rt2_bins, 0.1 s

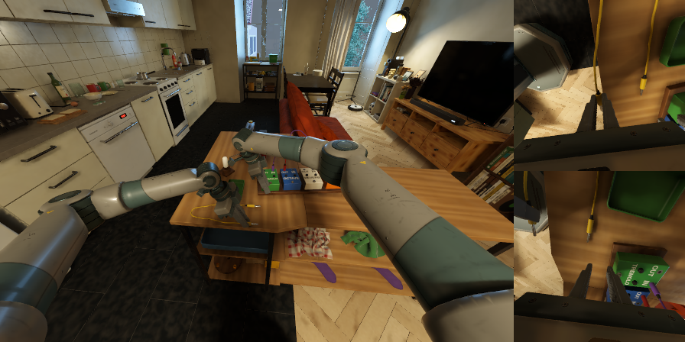R 709 -45 88, 0 -36 -93, 100 1 0, 35. L 550 46 51, -3 -42 -91, 100 -9 1, 12. Base. Head 0 38. Camera 143 1 632, 78 0 -62, 0 -100 0

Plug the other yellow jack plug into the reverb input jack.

0 122 139 124 128 128 128 185 123 129 129 128 128 128 255 128 128 128 128 128
